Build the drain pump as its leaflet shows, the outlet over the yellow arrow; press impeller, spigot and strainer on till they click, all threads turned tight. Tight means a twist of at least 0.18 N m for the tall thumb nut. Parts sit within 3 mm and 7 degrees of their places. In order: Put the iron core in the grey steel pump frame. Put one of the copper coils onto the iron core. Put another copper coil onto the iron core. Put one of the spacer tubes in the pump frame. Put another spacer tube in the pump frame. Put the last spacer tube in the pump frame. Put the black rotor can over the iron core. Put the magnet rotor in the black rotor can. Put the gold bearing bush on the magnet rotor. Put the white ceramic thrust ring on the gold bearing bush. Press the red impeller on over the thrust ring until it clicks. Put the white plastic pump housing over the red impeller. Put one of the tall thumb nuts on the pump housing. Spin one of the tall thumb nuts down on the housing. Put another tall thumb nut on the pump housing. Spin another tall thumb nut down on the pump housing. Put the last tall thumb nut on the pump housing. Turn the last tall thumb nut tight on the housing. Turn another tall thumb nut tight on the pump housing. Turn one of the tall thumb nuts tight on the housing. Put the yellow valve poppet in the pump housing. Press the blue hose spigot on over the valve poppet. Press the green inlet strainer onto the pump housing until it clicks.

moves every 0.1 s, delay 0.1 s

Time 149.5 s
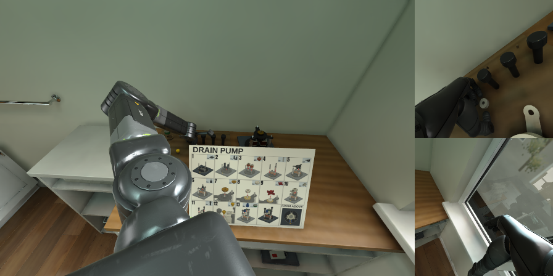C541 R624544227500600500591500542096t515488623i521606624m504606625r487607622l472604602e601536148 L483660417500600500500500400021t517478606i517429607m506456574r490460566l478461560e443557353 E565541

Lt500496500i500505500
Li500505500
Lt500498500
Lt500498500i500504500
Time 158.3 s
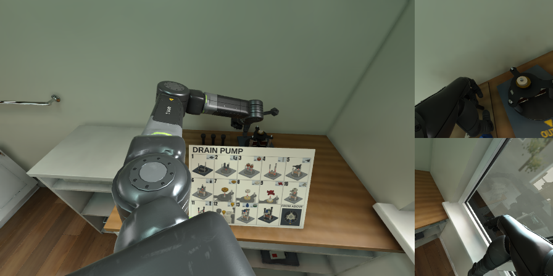C541 R624544227500600500591500542096t515488623i521606624m504606625r487607622l472604602e601536148 L538629407501600503520503402018t517476607i517430608m506456574r490460566l479461559e469559361 E565541

L446500485499490501500
L445501485499489500500
L445501485499489500500
L445500486499489500500
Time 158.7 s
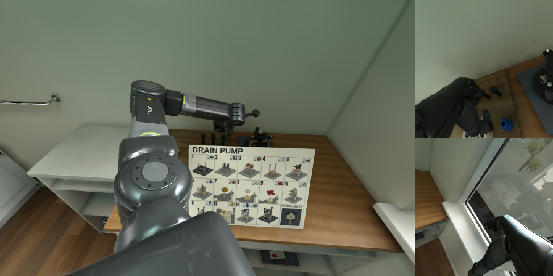C541 R624544227500600500591500542096t515488623i521606624m504606625r487607622l472604602e601536148 L516629402500600503534502406018t517476607i517430608m506456574r490460566l479461559e452556357 E565541

L446500486499490500500
L447500486499490500500e461494481
L447501485499490501500e462496479
L446501485499490501500e464497476
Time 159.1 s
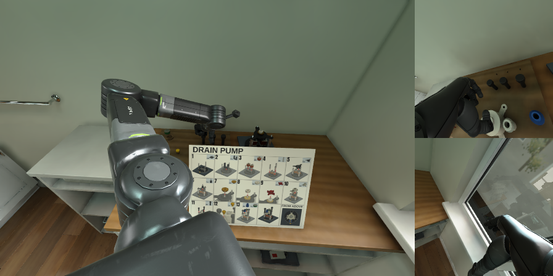C541 R624544227500600500591500542096t515488623i521606624m504606625r487607622l472604602e601536148 L495630397500600502547501412018t517476607i517430608m506456574r490460566l479461559e437553350 E565541

L446500486500490500500
L446501486500490500500
L447500485499490500500
L447500486499489500500
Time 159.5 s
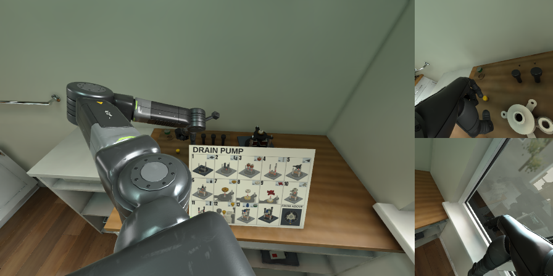C541 R624544227500600500591500542096t515488623i521606624m504606625r487607622l472604602e602536148 L474631392500600501558501419018t517476607i517430608m506456574r490460566l479461559e424550339 E565541

L447500486499489500500e472492468
L447501486500490501500e475493468
L447501486500490501500e477493467
L449506487500490500500
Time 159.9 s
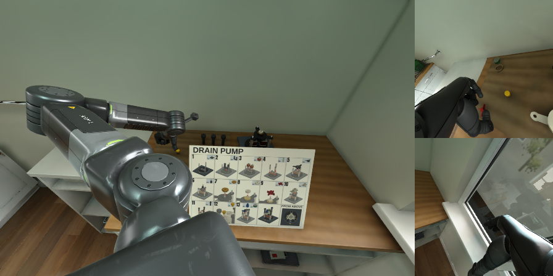C541 R624544227500600500591500542096t515488623i521606624m504606625r487607622l472604602e602536148 L452631386500600501569501428018t517476607i517430608m506456574r490460566l479461559e414547326 E565541

L453513487499490500500
L465526490499493500500
L482538495
L495541499e506518513
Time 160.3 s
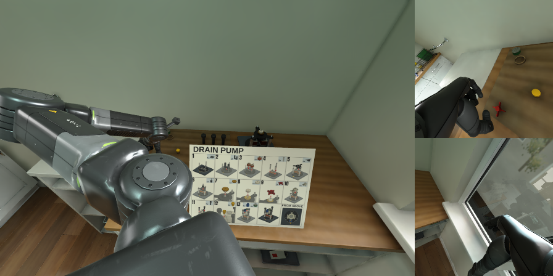C541 R624544227500600500591500542096t515488623i521606624m504606625r487607622l472604602e602536149 L438639383500600500576500435018t517476607i517430608m506456574r490460566l479461559e410546321 E565541

L500535500e507516514
L501523500
hold
hold
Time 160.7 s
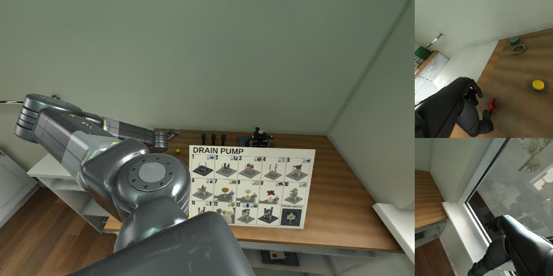C541 R624544227500600500591500542096t515488623i521606624m504606625r487607622l472604602e602536148 L437652383500600499576500435018t517476607i517430608m506456574r490460566l479461559e413552325 E565541

L501498499
hold
L501501500t500499500i500501500
L502508500
